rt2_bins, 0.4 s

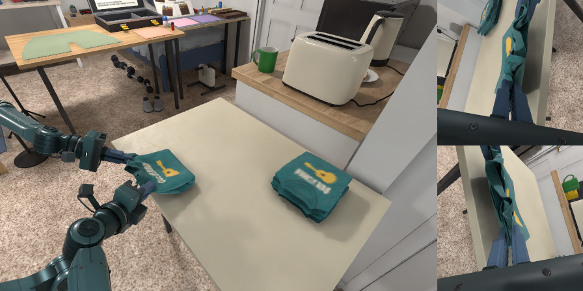R 518 -60 64, 80 46 -39, 45 -3 89, 7. L 518 76 66, 73 -56 -39, -45 2 -89, 5. Base. Camera 406 -451 553, 50 55 -67, 75 -66 3

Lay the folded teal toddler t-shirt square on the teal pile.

0 141 128 154 128 133 128 245 141 128 154 129 134 128 255 128 128 128
